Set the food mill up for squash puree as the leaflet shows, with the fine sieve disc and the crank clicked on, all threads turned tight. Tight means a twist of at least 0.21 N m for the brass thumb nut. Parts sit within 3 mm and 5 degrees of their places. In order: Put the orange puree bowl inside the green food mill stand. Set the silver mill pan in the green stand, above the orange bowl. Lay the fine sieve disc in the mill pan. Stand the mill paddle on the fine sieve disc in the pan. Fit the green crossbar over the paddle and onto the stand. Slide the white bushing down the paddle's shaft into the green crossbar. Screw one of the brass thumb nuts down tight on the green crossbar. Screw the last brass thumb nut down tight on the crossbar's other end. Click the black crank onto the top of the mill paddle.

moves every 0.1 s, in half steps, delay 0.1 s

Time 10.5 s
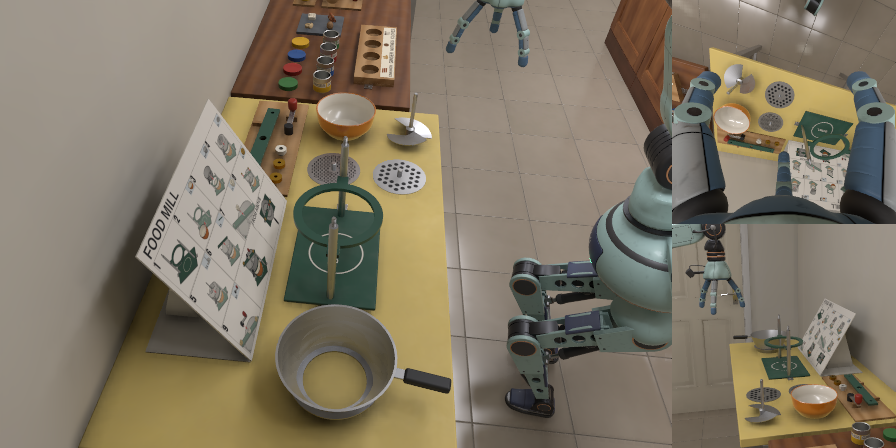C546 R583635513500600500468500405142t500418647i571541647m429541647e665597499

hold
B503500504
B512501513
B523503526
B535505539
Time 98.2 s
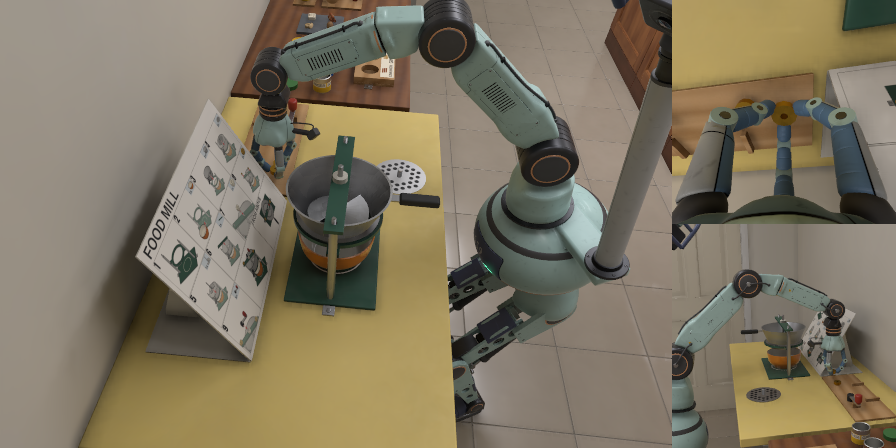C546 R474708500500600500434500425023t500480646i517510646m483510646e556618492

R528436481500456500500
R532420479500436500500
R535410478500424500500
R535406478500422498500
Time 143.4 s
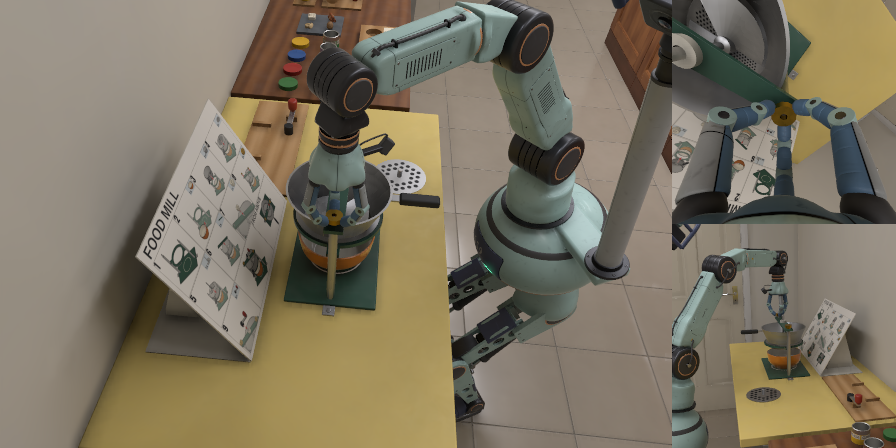C546 R505665416500600500477500403023t500480646i517510646m484510646e577607466

R500500500500620500500
R500500500500620500500
R502500500498616500500i483494492m517490490
R502500500498616500500
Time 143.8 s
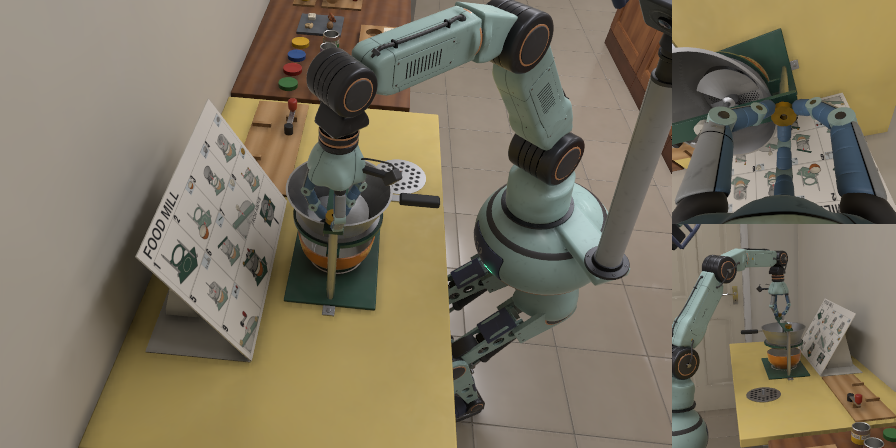C546 R505665416500600500410500457023t500480645i517510646m484510646e577607466

R500500500500618500500
R500500500500616500500
R500500500498616500500
R500500500498618500500
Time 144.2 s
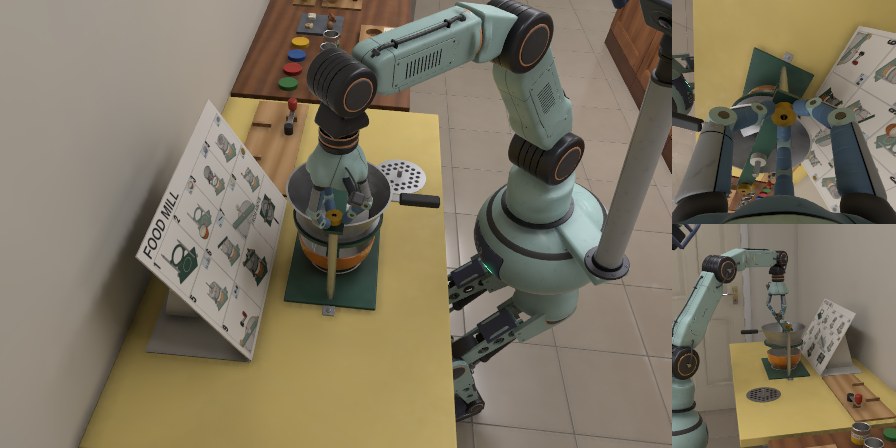C546 R505665416500600500410500543023t500480645i517510646m483510646e577607466

R500500500500620500500
R500500500500620500500
R500500500498616500500
R500500500498616500500
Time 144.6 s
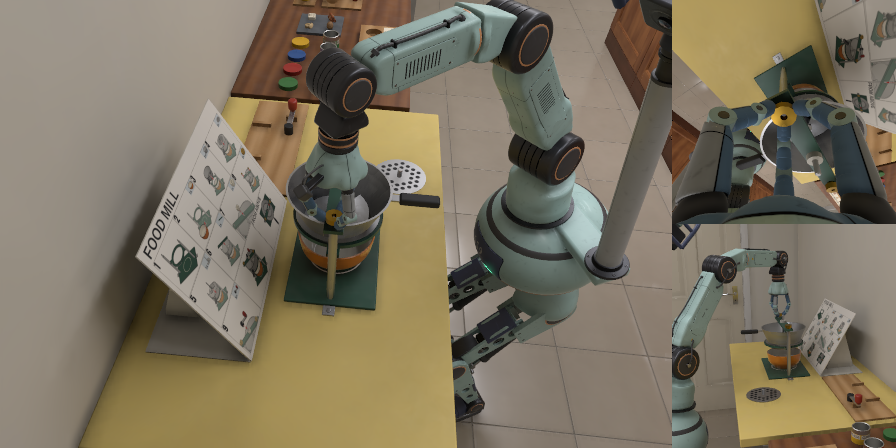C546 R505665416500600500477500597023t500480645i517510646m484510646e577607466

R500500500500618500500
R500500498500616500500
R500500500500596500500
R500500500500570500500
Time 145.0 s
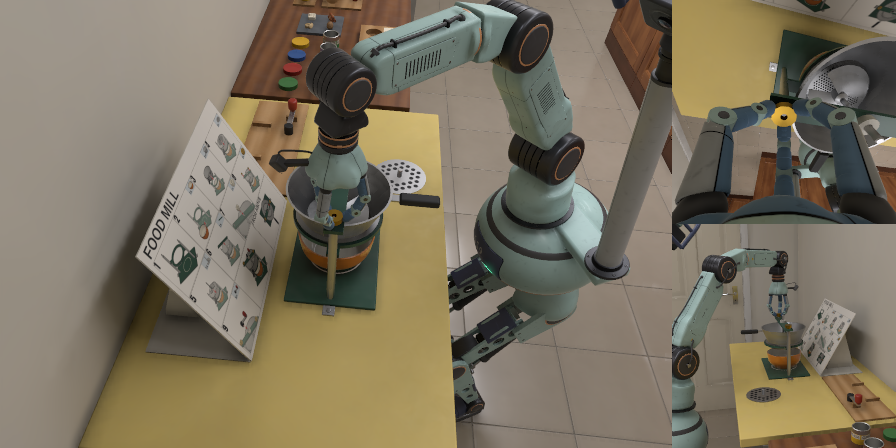C546 R505665416500600500556500583023t500480645i517510646m484510646e577607466

R500500500500538500500
R500500500500512502500
hold
R500500500500500500500
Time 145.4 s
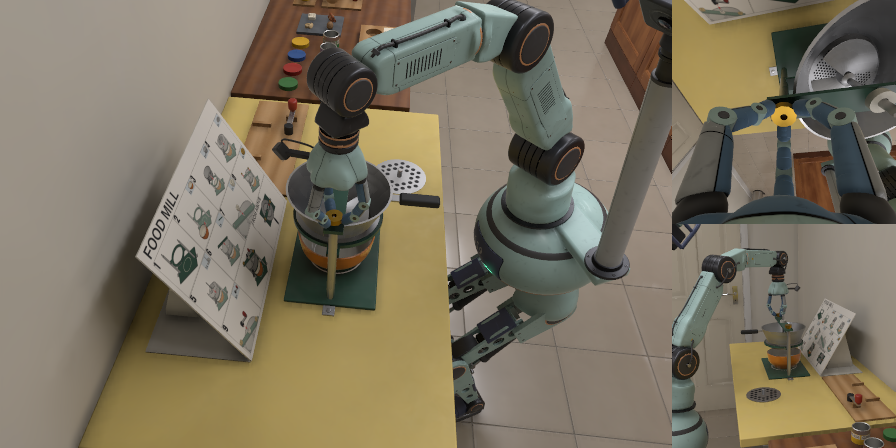C546 R505665416499600500569501572023t500480645i517510646m484509646e577607466

R500500500500498500500t500508497i487495495m513492494
R500500500500488500500t500503499i496498498m505497498
R500500500500472500500t500499500i501500500m499501500
R500502498500450500500t500497500i503501500m498502500
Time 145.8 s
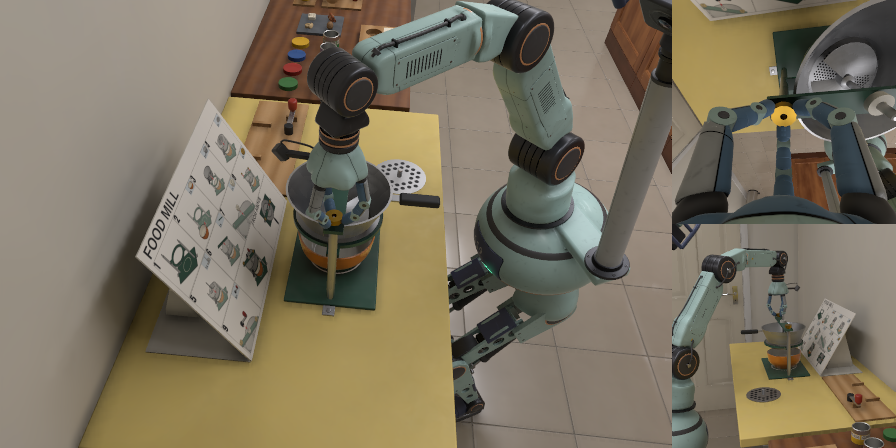C546 R505665416500600500561500579025t500479646i518511646m482509647e577607466

R500502498500428500500t500497500i503502500m498502500
R500500500500406500500i502501500
R500500502502390500500t500500499
R500500500502386500500
